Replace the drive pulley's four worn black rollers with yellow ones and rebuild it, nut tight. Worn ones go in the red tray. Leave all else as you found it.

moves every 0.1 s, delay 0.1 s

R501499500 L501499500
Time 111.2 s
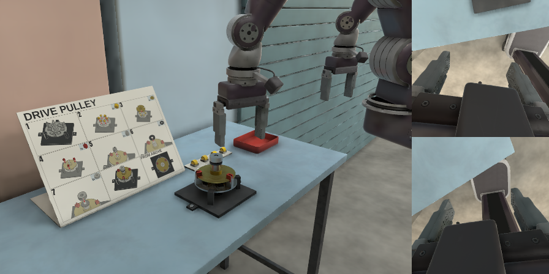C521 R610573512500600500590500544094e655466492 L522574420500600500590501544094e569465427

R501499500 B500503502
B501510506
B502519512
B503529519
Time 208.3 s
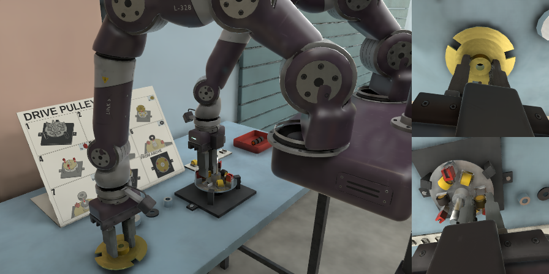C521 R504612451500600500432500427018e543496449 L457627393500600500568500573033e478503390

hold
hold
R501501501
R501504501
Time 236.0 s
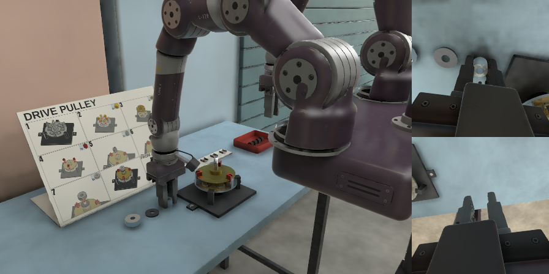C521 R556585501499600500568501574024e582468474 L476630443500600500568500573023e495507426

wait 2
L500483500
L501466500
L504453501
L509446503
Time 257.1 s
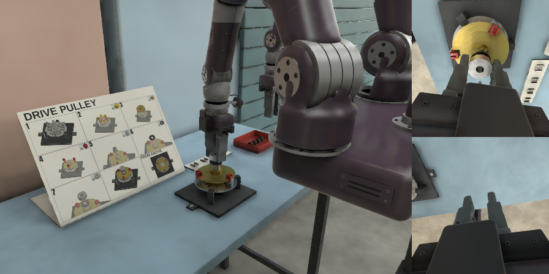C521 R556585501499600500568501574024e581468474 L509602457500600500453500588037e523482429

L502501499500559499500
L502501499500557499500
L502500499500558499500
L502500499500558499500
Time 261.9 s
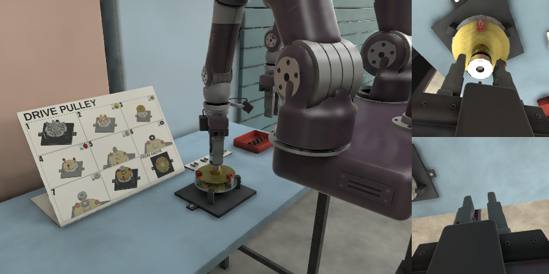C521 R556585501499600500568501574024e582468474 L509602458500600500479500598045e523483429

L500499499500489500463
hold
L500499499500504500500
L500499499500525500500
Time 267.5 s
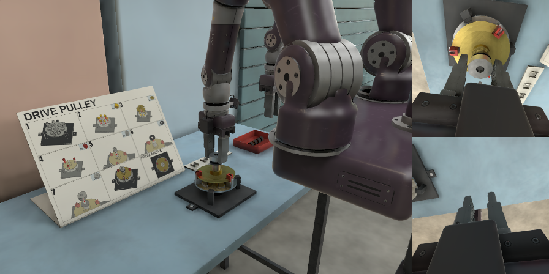C521 R556585501499600500568501574024e581468474 L509603458500600500428500569037e522483429

hold
L500499499500504500500
L500499499500525500500
L500499499501547500500
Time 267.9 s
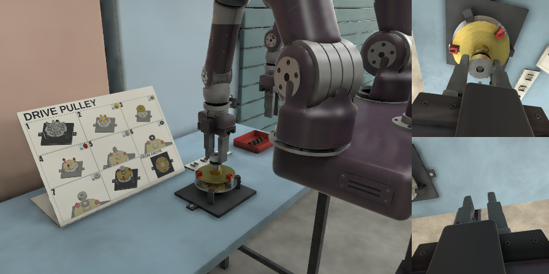C521 R556585501499600500568501574024e582468474 L509603458500600500437500578037e523483429

L500499499500556500500
L500499499500557500500
L500499499500557500500
L500499499500557500500
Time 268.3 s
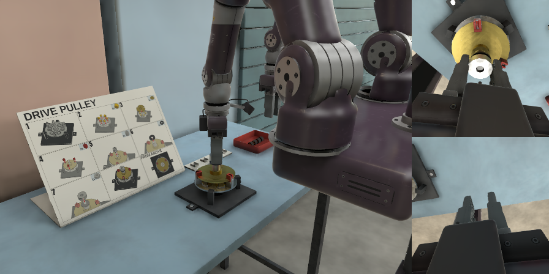C521 R556585501499600500568501574024e581468474 L509603458500600500519500598037e523483429

L500499499500558499500
L500499499500558499500
L500499499501557499500
L500499499501557499500
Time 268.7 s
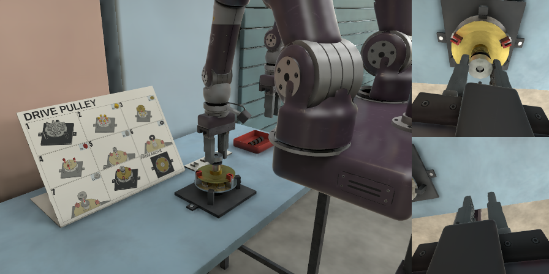C521 R556585501499600500568501574024e581468474 L509603457500600500588500547037e523483429

L501499499501558499500
L501499499501557499500
L501499499500557499500
L501499499500557499500
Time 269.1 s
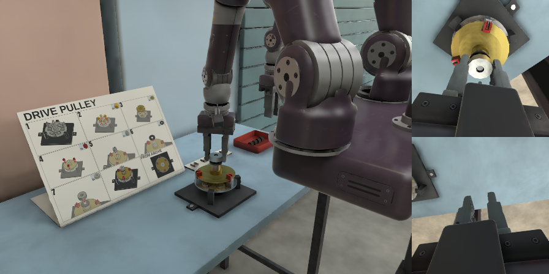C521 R556585501499600500568501574024e581468474 L509603457500600500596500471037e523483429

L501499499500557499500
L501499499500557499500
L501499499500557499500
L501499499500557499500
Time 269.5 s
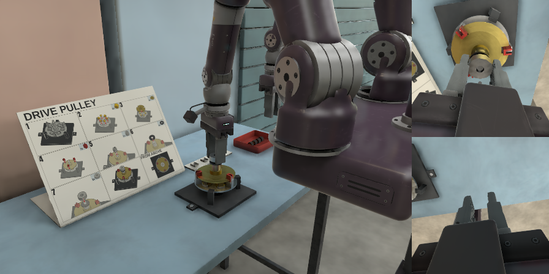C521 R556585501499600500568501574024e581468474 L509603458500600500538500408037e523483429

L501499499500558499500
L501499499500557500500
L501499499500558500500
L501499499500553500500
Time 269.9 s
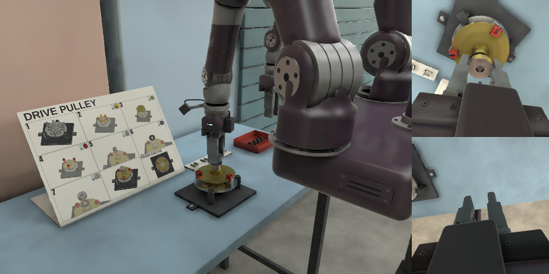C521 R556585501499600500568501574024e582468474 L509603458500600500452500412037e523483429

L501499499500533500500
L501499499500512500500
hold
hold
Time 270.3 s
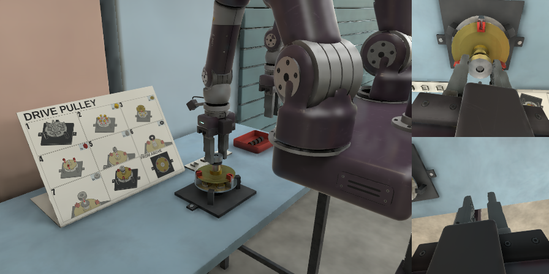C521 R556585501499600500568501574024e582468474 L509603458500600500421500438036e523483429

L501499499500499500510
hold
hold
hold
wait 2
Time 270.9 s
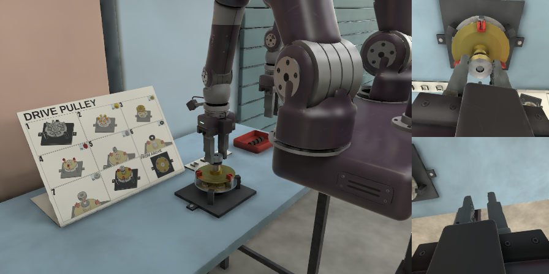C521 R556585501499600500568501574024e582468474 L509603458500600500422500438045e523483429

hold
hold
L500500499500496500500
L500500499500476500500
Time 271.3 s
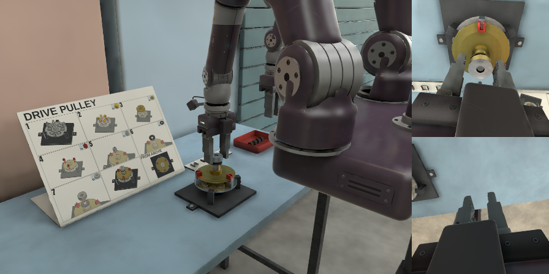C521 R556585501499600500568501574024e582468474 L509603458500600500422500437046e523483429

L500499499500454500500
L500499499500444500500
L501499499500442500500
L501499499500443500500
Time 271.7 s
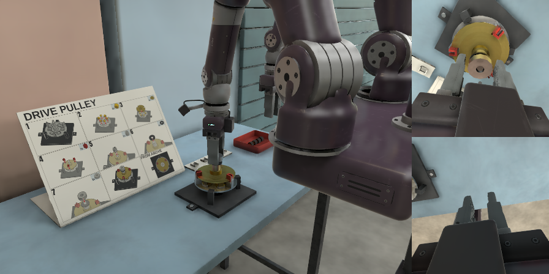C521 R556585501499600500568501574024e581468474 L509603458500600500481500402047e523484429

L500499499500443500500
L500499499500443500500
L500499499499443500500
L501499499499443500500
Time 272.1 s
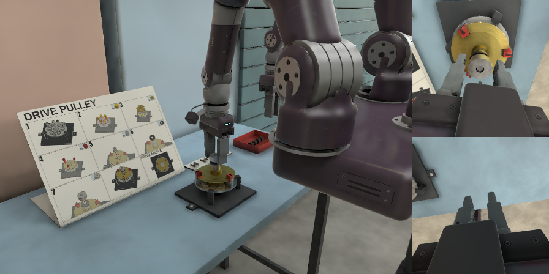C521 R556585501499600500568501574024e581468474 L509603458500600500565500424047e522483429

L501500499500443500500
L500500499500443501500
L500499499499442500500
L501499499500443500500
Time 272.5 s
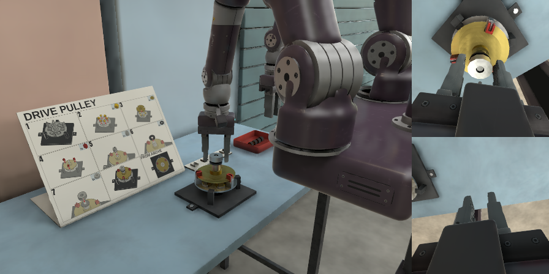C521 R556585501499600500568501574024e581468474 L509603458500600500600500501047e523483429

L500499499500442500500
L500499499500443500500
L501499499500443500500
L501499499500443500500
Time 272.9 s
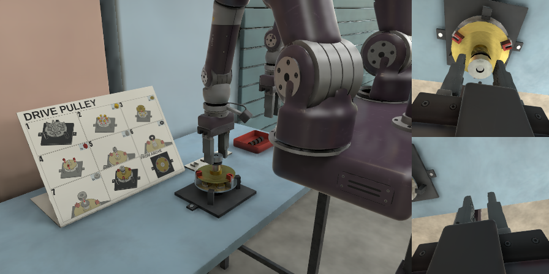C521 R556585501499600500568501574024e581468474 L509603458500600500562500579047e522483429

L500499499500442500500
L500500499500443500500
L501500499500442500500
L501499499500443500500
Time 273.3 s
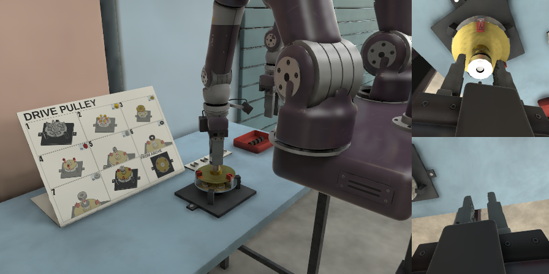C521 R556585501499600500568501574024e581468474 L509603457500600500466500594047e522483429

L500499499500443501500
L500499499500443501500
L501499499500448500460
L501499499500467500460
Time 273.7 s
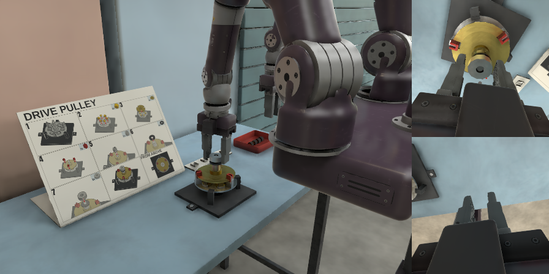C521 R556585501499600500568501574024e582468474 L509603457500600500411500545047e523483429

L501499499500489500463
L501499499500499500500
L501499499500504500500
L501499499500523500500
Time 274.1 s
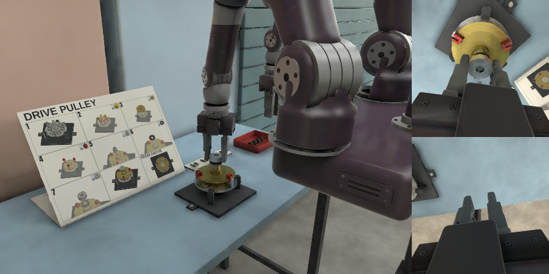C521 R556585501499600500568501574024e582468474 L509603458500600500404500528037e523483429

L501499499500543500500
L501499499500551500500
L501499499500553500500
L501499499500553500500
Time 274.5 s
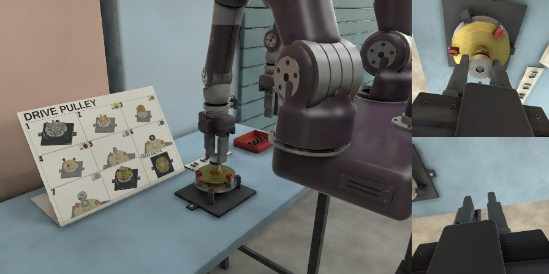C521 R556585501499600500568501574024e582468474 L509603458500600500448500586037e523483429

L501499499500553500500
L501499499500553500500
L501499499500554499500
L501499499500553499500
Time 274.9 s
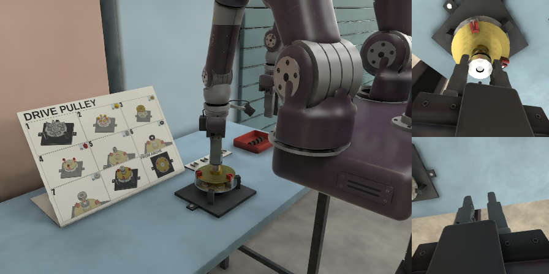C521 R556585501499600500568501574024e582468474 L509603458500600500528500596037e523483429

L501499499500552500500
L501499499500553500500
L501499499500554500500
L501499499501553500500
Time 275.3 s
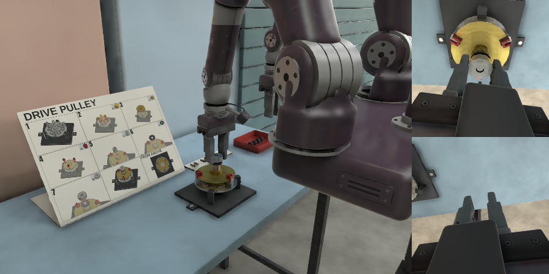C521 R556585501499600500568501574024e582468474 L509603458500600500589500545037e523483429

L501499499501553499500
L501499499500553499500
L501499499500553499500
L501499499500553500500
